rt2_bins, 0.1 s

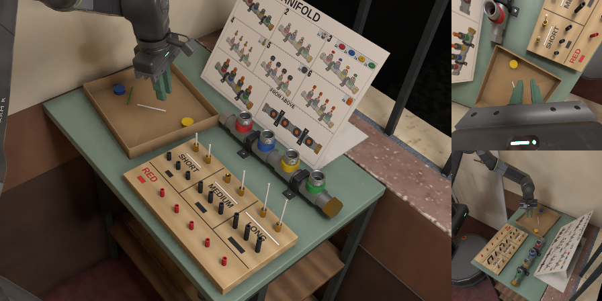R 657 47 135, 8 -9 -99, -99 -7 -8, 15. Base. Camera -67 -443 855, 63 29 -72, 47 -88 7

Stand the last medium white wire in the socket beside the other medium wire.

0 138 141 119 116 128 132 221 128 128 128
